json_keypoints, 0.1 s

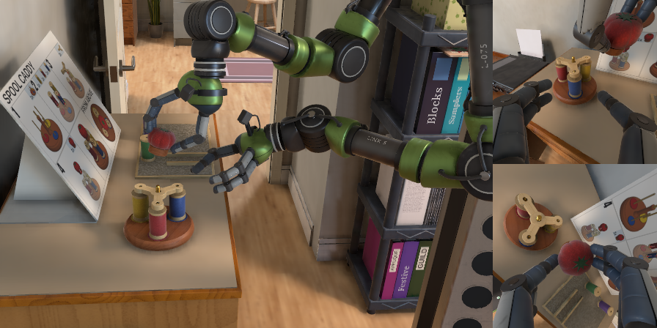R 557 195 1149, 58 19 -79, 81 -21 55, 44, tips 0 -30 145, 12 30 147, -12 32 147. L 469 202 1078, 69 64 -34, 64 -76 -12, 67, tips 0 43 145, 12 -42 146, -12 -42 146. Base. Camera 266 1151 1629, 12 -87 -47, -99 -16 5
{"right": {"points": [487.3, 172.5, 1244.4, 531.0, 201.7, 1131.9, 583.0, 188.4, 1166.8], "thumb": [0.0, -30.1, 144.7], "index": [11.5, 30.3, 146.7], "middle": [-11.5, 31.8, 146.5]}, "left": {"points": [385.4, 125.2, 1118.7, 496.4, 168.4, 1072.5, 440.7, 234.8, 1083.4], "thumb": [0.0, 42.9, 145.4], "index": [11.5, -41.6, 146.5], "middle": [-11.5, -41.6, 146.5]}, "base": [0.0, 0.0, 0.000]}

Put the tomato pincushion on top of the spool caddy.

{"right": {"points": [488.4, 220.6, 1250.2, 527.0, 250.4, 1137.9, 568.4, 255.0, 1164.1], "thumb": [0.0, -16.0, 140.9], "index": [11.5, 17.4, 143.7], "middle": [-11.5, 17.9, 143.5]}, "left": {"points": [385.3, 125.4, 1118.8, 496.3, 168.4, 1072.5, 440.5, 235.0, 1083.5], "thumb": [0.0, 43.1, 145.4], "index": [11.5, -41.4, 146.3], "middle": [-11.5, -41.4, 146.3]}}
